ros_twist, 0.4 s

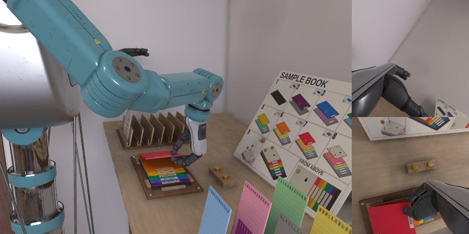R 386 -126 54, -49 63 -60, 30 -53 -79, 1, tips 15 38 124, 21 55 125, 4 54 126. L 347 293 286, 54 -84 -6, -80 -49 -34, 96, tips 15 12 123, 21 -106 124, 4 -106 125. Base. Camera 151 -943 384, 27 93 -25, 96 -28 -1

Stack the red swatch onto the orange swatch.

right_twist: {linear: {x: -0.004, y: -0.058, z: 0.006}, angular: {x: -0.02, y: -0.01, z: 0.01}}
right_gripper: {position: 0.016}
right_thumb: {thumb_x: 0.000, thumb_y: -0.024, thumb_z: 0.000}
right_index: {index_x: -0.001, index_y: 0.026, index_z: 0.000}
right_middle: {middle_x: 0.000, middle_y: 0.022, middle_z: 0.000}
left_twist: {linear: {x: 0.000, y: 0.000, z: 0.000}, angular: {x: 0.00, y: 0.00, z: 0.00}}
left_gripper: {position: 0.096}
left_thumb: {thumb_x: 0.000, thumb_y: 0.000, thumb_z: 0.000}
left_index: {index_x: 0.000, index_y: 0.000, index_z: 0.000}
left_middle: {middle_x: 0.000, middle_y: 0.000, middle_z: 0.000}
cmd_vel: {linear: {x: 0.000, y: 0.000}, angular: {z: 0.000}}
